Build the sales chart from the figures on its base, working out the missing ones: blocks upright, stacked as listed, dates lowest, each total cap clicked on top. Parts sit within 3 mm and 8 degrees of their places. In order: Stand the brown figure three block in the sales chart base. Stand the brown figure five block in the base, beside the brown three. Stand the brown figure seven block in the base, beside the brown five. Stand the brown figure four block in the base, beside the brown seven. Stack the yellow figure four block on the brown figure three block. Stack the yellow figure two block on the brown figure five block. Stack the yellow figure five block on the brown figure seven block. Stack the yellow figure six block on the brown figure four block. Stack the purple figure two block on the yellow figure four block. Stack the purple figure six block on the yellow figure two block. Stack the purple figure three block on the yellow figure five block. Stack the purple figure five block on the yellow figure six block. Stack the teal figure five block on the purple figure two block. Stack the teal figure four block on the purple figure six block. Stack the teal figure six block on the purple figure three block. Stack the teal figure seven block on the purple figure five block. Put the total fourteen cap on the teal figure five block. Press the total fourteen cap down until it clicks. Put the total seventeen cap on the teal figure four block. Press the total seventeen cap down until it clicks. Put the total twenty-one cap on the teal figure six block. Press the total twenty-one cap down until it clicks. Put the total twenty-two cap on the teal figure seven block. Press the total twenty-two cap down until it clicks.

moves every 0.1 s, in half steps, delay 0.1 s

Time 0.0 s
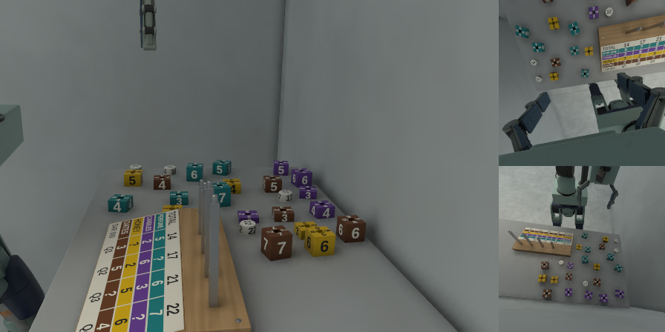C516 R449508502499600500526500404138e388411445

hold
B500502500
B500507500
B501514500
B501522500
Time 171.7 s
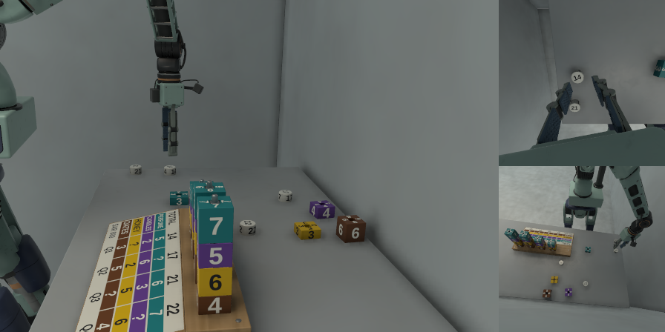C516 R449578569499600500543501410048e444452501

R499500506e500502504
hold
R500500500
hold
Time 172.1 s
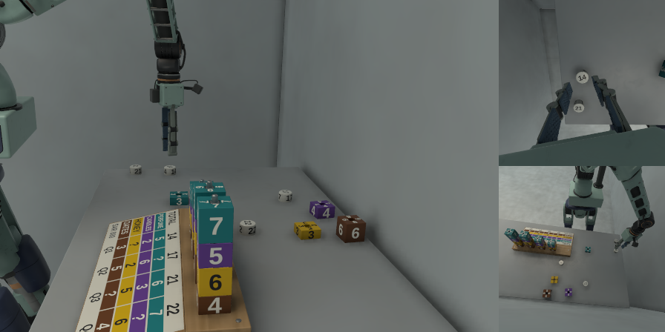C516 R448578570499600500543501410048e444452501

hold
R500504500
R500512500
R500532500
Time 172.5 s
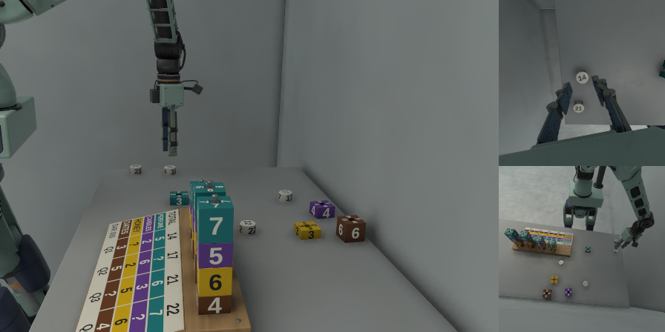C516 R448578570499600501543501410048e444453501

R502550498
R500556498
R500550500500498498474
R500534500e507524511
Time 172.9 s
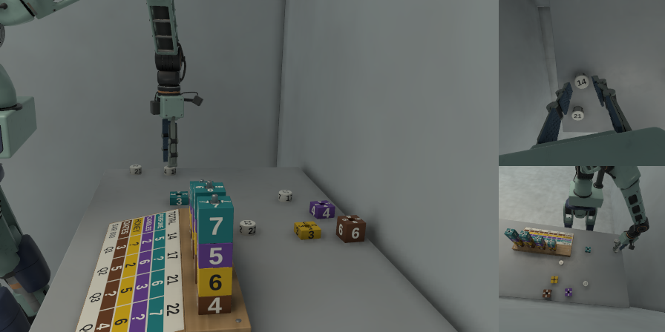C516 R448589569499600500543501410048e446459506

R500516500
hold
R500502500
hold
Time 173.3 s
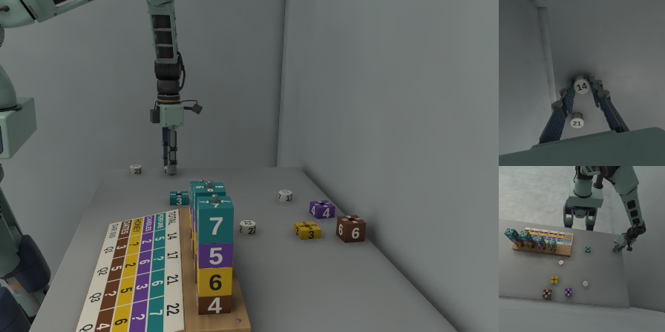C516 R448592570500600500544500410033e446461506

hold
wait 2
R500498500
R502492498
R503476490
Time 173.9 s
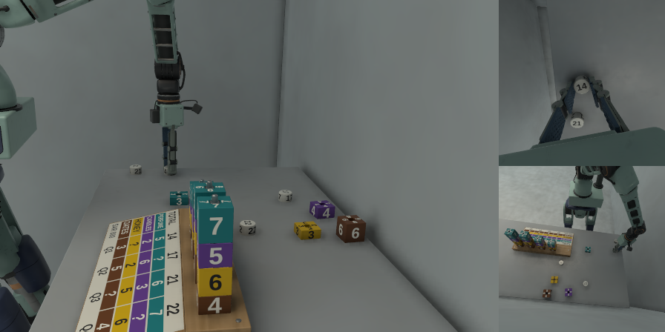C516 R448592570500600500544500410033e446461506

R506462477
R512448455500502500500
R520444432
R524446413498502502500e495450418
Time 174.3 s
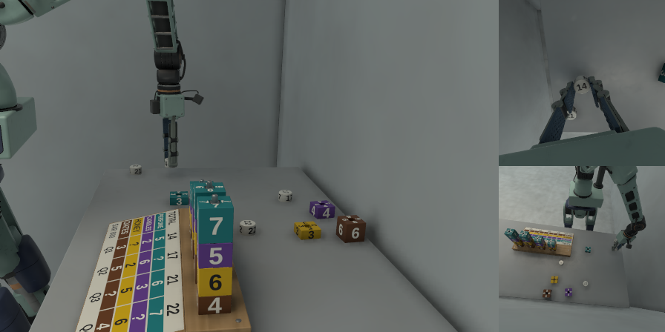C516 R451581560500600501543501410033e444450496

R528454405498502502500e492456414
R531462401e486460415
R529468397498502500500e480464417
R529470395498504500500e477466420
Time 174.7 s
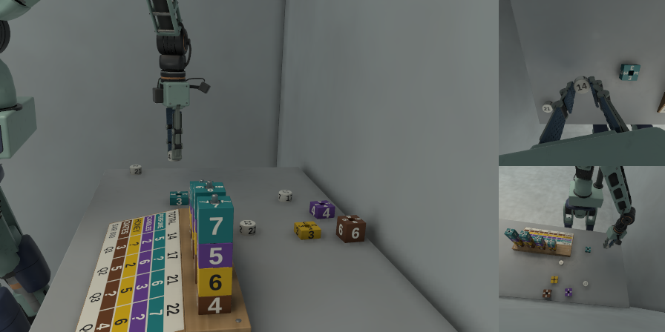C516 R458573539500600501542501409033e441441477

R531470395e473468420
R531470395e471472422
R531472397498502500500e467476425
R531472395
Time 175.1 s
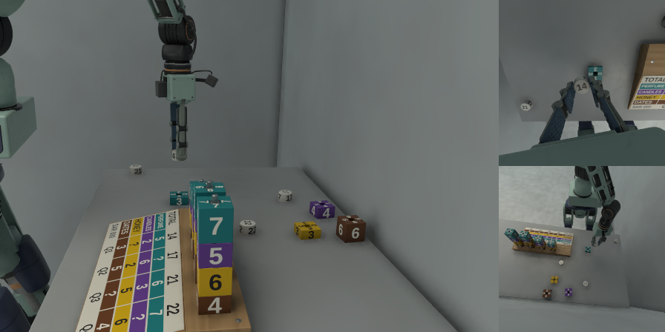C516 R464566516500600501540501408033e435435460

R531472395500502500500
R529470397500504502500
R529470397e460490439
R531472397498502500500e463492443
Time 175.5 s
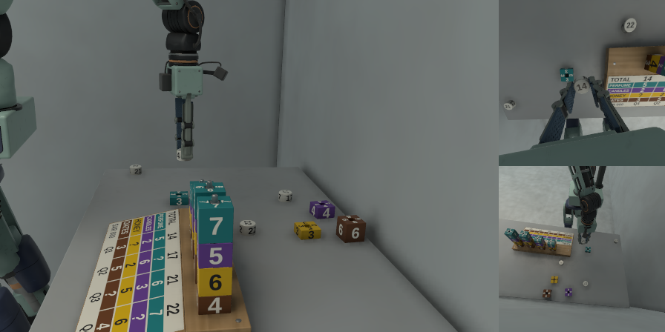C516 R471560494499600501538502408033e425431445

R531472395e461494447
R531472395498502500500e463496451
R531474395e466500455
R529478399500502500500e472504458
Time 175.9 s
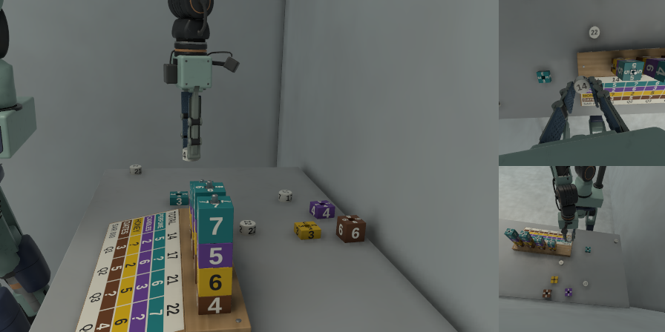C516 R478553471500600501537501407033e417431434

R529482401498502500500e476508460
R526490411498502500500
R521500426498502500500
R515510446
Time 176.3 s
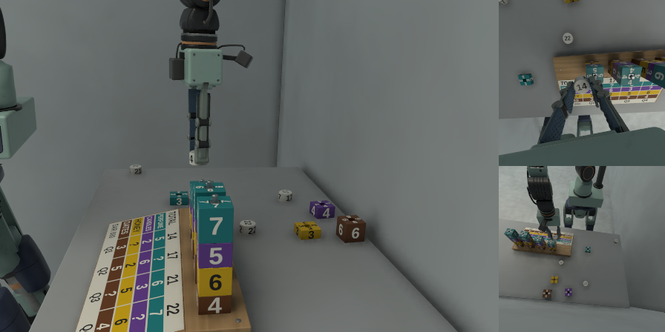C516 R484551452499600501536502407033e414433426

R509516467
R505514484
R504508496
hold
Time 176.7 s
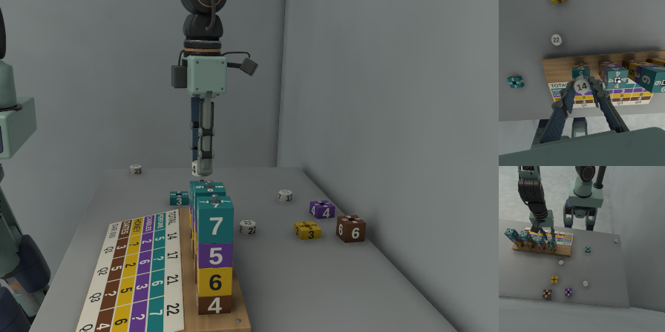C516 R485554447500600501536501407033e415435424

hold
hold
R498502500500502500500
R500506500
R500510500500506500500
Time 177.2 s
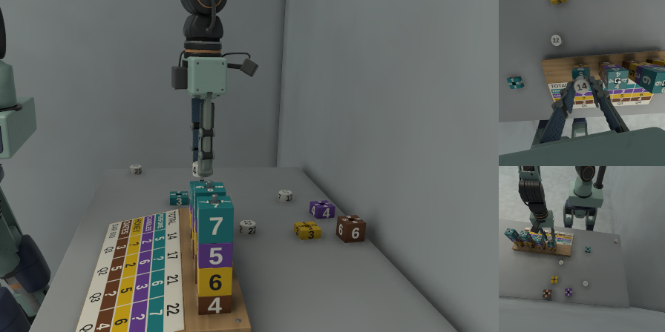C516 R485554448500600501535501406033e415435425

R500512500500510500500
R500512500500516498500
R500512500500522498500
R500510500500522500500
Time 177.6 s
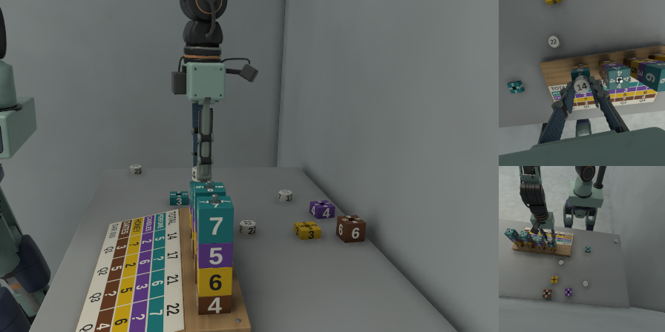C516 R485557448500600501526500403033e417435426

R500508500502516500500
R500504500502510500500e501504494
hold
R500502500
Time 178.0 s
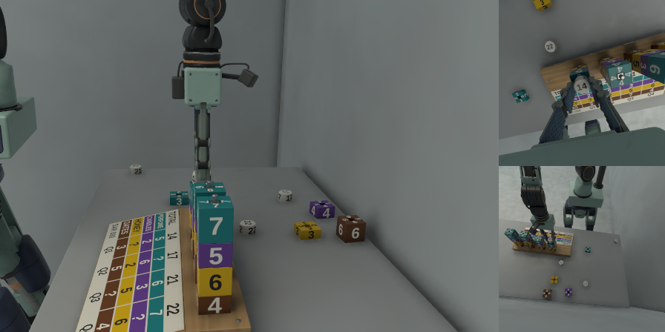C516 R485558448500600501515501401033e417436425

hold
hold
R500502500500500500515
hold
hold
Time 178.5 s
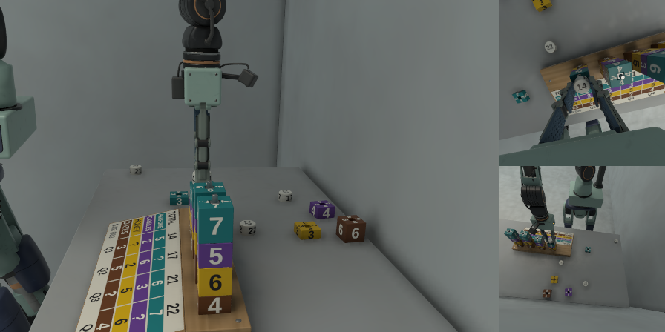C516 R485558448500600501515501401033e417436425

hold
hold
hold
R500496500
R500492500
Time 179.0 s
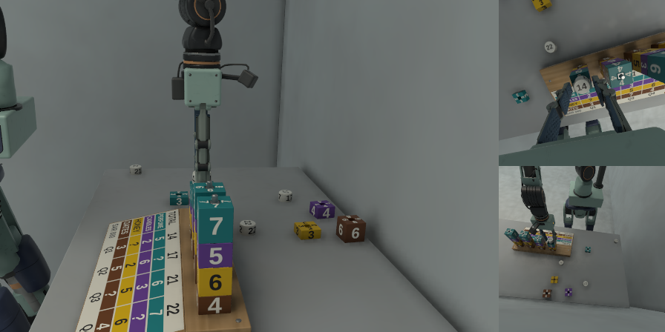C516 R485559448500600501515501401048e417436425

R500484500
R500476500
R500476500
R500484500
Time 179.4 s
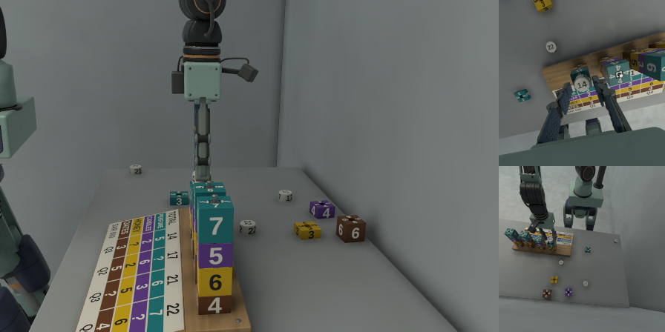C516 R485555448501600501515501401048e415434426

R500492500
hold
hold
R500500500500500500460
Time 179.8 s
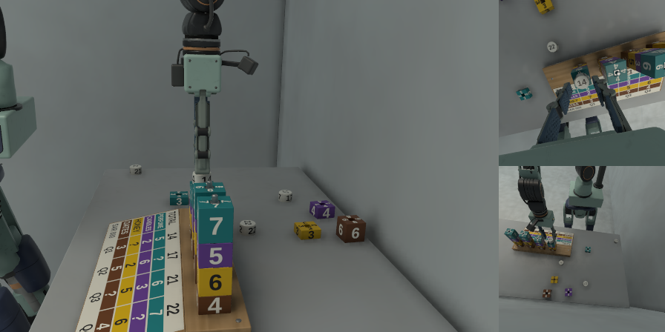C516 R485553448500600501515501401048e415433427

R500500500500500500460
R500500500500500500460
R500500500500500500460
hold
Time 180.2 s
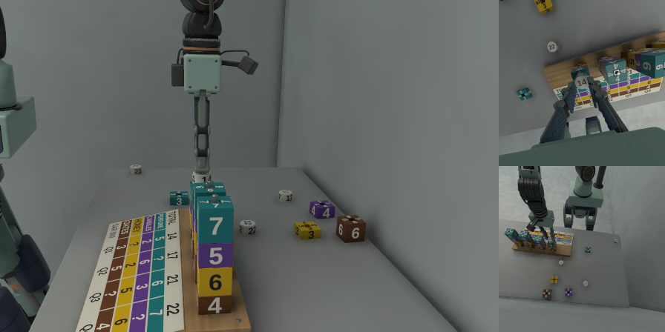C516 R485553448500600501515501401014e415433427

hold
hold
hold
hold
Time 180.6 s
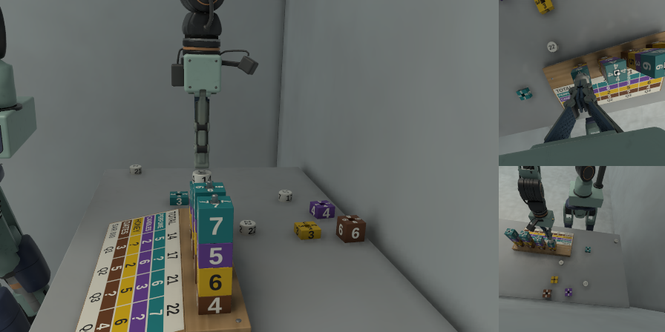C516 R485553448500600501515501401000e415433427

R500504500
R500510500
R500516500
R500522500
R500524500
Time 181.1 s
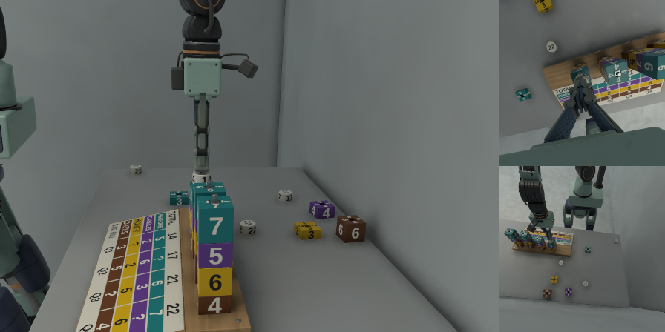C516 R485555448500600501515501401000e415434426

R500528500
R500532500
R500536500
hold
